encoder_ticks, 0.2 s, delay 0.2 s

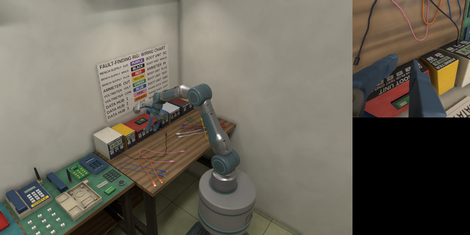R joints 7 26 92 23 53 17, 647 6 125, 22 29 -93, 55 75 37, 32. Torso joints 23. Base. Camera -455 1008 1087, 56 -66 -51, -77 -64 -1
2124,2341,3096,2312,2649,2238,32,23,0,0,2048

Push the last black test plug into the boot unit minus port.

2261,2342,3172,2376,2557,2223,32,23,0,0,2048
